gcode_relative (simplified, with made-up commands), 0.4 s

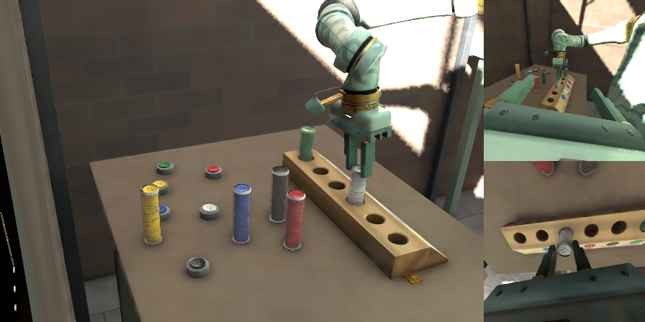R 396 -197 123, -9 7 -99, -1 -100 -7, 31. L 332 126 269, 14 -99 -7, -99 -13 -10, 110. Base. Camera 988 420 562, -43 -77 -46, -88 48 2

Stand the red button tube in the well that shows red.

T1 G91 G1 X2.2 Y0.1 Z6.4 A-0.1 B-0.2 C0.0 S51.5
